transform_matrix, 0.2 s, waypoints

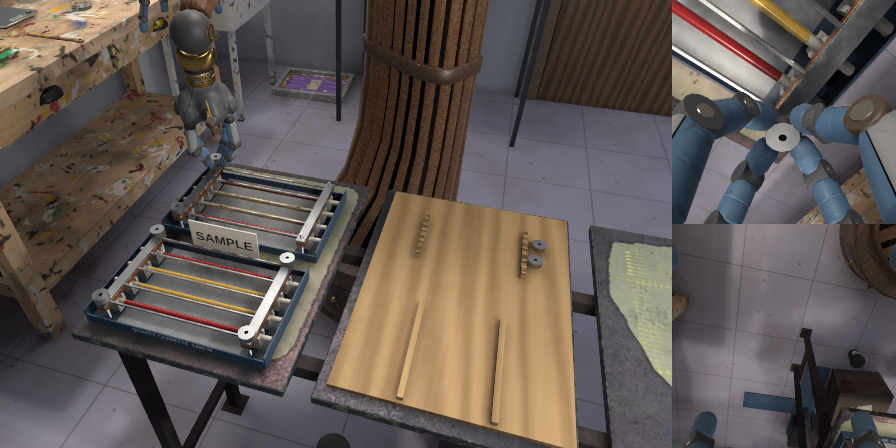R 462 -353 236, 0 0 -100, 0 100 0, 195, tips 0 -110 179, 109 0 179, 0 109 179, -109 0 179. L 631 76 76, 0 0 -100, 92 40 0, 21, tips 0 20 178, 22 0 178, 0 -21 178, -19 1 178. Camera 1049 1027 730, -48 -59 -65, -77 63 -1
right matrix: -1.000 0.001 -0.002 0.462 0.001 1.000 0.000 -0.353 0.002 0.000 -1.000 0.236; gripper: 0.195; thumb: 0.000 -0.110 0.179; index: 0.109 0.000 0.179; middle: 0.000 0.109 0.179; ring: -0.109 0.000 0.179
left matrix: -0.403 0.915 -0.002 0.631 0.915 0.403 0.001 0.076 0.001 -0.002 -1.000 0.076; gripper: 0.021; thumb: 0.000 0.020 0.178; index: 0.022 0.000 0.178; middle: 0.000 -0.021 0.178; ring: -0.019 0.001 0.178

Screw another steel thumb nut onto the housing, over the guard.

right matrix: -1.000 0.001 -0.002 0.462 0.001 1.000 0.001 -0.353 0.002 0.001 -1.000 0.236
left matrix: -0.403 0.915 -0.001 0.631 0.915 0.403 0.000 0.076 0.001 -0.001 -1.000 0.071; gripper: 0.007; thumb: -0.001 0.007 0.171; index: 0.003 -0.001 0.168; middle: 0.000 -0.001 0.167; ring: -0.002 0.001 0.168
